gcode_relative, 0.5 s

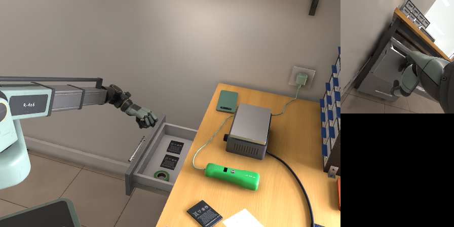R 679 239 26, 27 -37 -89, 51 -73 46, 17, tips 17 24 107, 17 68 107, 6 43 74, -10 40 66. Camera 149 -921 1017, 39 72 -58, 89 -45 5

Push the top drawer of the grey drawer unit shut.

G91 G1 X84.6 Y-82.8 Z0.3 A0.0 B0.0 C0.0 S17.9
M100 (index) 0.5 1.2 0.8
